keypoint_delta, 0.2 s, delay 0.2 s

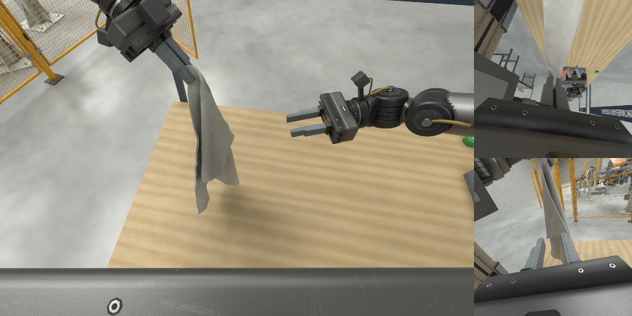R 129 407 343, -98 13 -13, -13 0 99, 32. L -83 268 340, 63 71 -32, 46 -1 89, 3. Base. Head 0 58. Camera 819, 0 85 53, 100 0 0

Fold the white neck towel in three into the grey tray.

R488511498502495492498496491 L504500503490501479490501489 B500500500
